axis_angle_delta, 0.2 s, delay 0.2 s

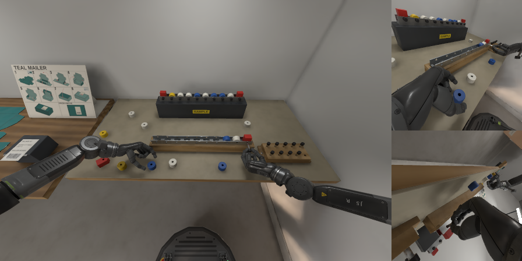R 447 -245 63, 100 3 -6, -5 91 -41, 6, tips 15 35 124, 23 56 125, 6 55 125, -10 43 56, -22 42 51. L 410 206 41, -38 -64 -67, -86 51 0, 35, tips 15 -12 124, 15 -81 125, 7 -43 74, -10 -40 66, -22 -39 60. Base. Head 0 45. Camera 91 0 585, 68 0 -73, 0 -100 0

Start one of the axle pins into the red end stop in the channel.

right position: 1.1 0.0 -0.1; rotation: 0.06 0.94 -0.33 0.1; gripper: 0.0; thumb: 0.1 1.7 -0.6; index: -0.2 -1.0 -0.4; middle: 0.0 -0.7 -0.3; ring: 0.0 0.0 0.0; little: 0.0 0.0 0.0
left position: 0.0 0.0 0.0; gripper: 3.5; thumb: 0.0 0.0 0.0; index: 0.0 0.0 0.0; middle: 0.0 0.0 0.0; ring: 0.0 0.0 0.0; little: 0.0 0.0 0.0
base: 0.0 0.0 0.0
